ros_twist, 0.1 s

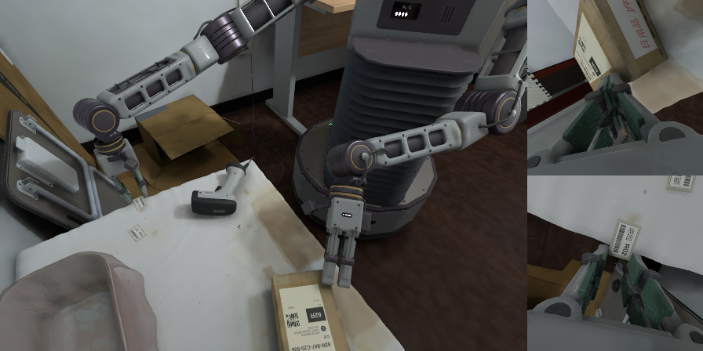R 597 -666 9, 9 11 -99, 77 -64 0, 29. L 733 -115 85, 82 6 -57, -57 -1 -82, 0. Camera 991 -193 606, -67 -17 -72, -26 97 1

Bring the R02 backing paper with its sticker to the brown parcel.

right_twist: {linear: {x: -0.006, y: 0.002, z: 0.119}, angular: {x: 0.00, y: 0.00, z: 0.00}}
right_gripper: {position: 0.023}
left_twist: {linear: {x: 0.000, y: 0.000, z: 0.000}, angular: {x: 0.00, y: 0.00, z: 0.00}}
left_gripper: {position: 0.000}
